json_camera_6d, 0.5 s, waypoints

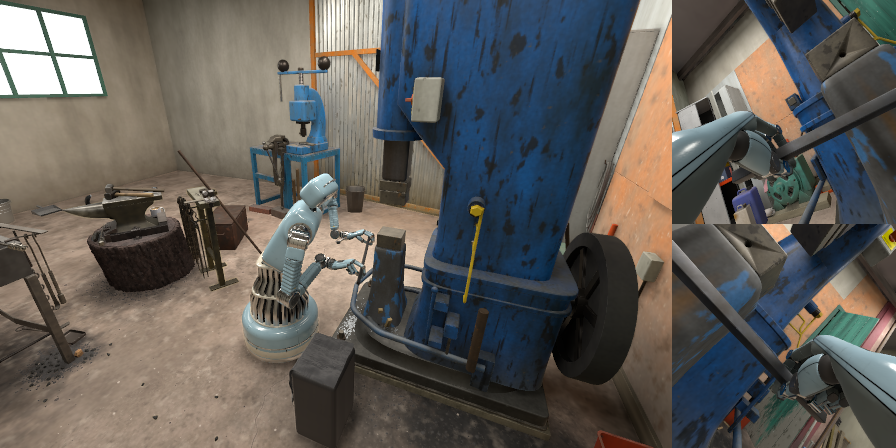R 135 284 1679, 55 84 -5, 71 -49 -50, 0, tips 14 88 123, 24 92 126, 7 96 127, -10 64 58, -22 62 51. L 228 129 2030, 61 79 4, -75 57 32, 0, tips 16 -86 123, 24 -94 126, 6 -91 126, -11 -92 122, -27 -97 106. Camera 1481, 0 -91 -40
{"right": {"position": [0.135, 0.284, 1.679], "rotation": [0.445, -0.240, 0.863, 0.709, -0.495, -0.503], "gripper": 0.000, "thumb": [0.014, 0.088, 0.123], "index": [0.024, 0.092, 0.126], "middle": [0.007, 0.096, 0.127], "ring": [-0.010, 0.064, 0.058], "little": [-0.022, 0.062, 0.051]}, "left": {"position": [0.228, 0.129, 2.030], "rotation": [-0.230, 0.227, -0.946, -0.755, 0.573, 0.321], "gripper": 0.000, "thumb": [0.016, -0.086, 0.123], "index": [0.024, -0.094, 0.126], "middle": [0.006, -0.091, 0.126], "ring": [-0.011, -0.092, 0.122], "little": [-0.027, -0.097, 0.106]}}

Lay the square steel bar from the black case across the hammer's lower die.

{"right": {"position": [0.155, 0.184, 1.657], "rotation": [0.474, -0.209, 0.855, 0.705, -0.491, -0.511], "gripper": 0.000, "thumb": [0.018, 0.101, 0.116], "index": [0.022, 0.081, 0.122], "middle": [0.006, 0.088, 0.122], "ring": [-0.011, 0.065, 0.058], "little": [-0.021, 0.062, 0.051]}, "left": {"position": [0.248, 0.034, 1.999], "rotation": [-0.262, 0.230, -0.937, -0.748, 0.565, 0.348], "gripper": 0.000, "thumb": [0.018, -0.097, 0.118], "index": [0.023, -0.086, 0.123], "middle": [0.006, -0.087, 0.125], "ring": [-0.011, -0.092, 0.122], "little": [-0.028, -0.096, 0.106]}}
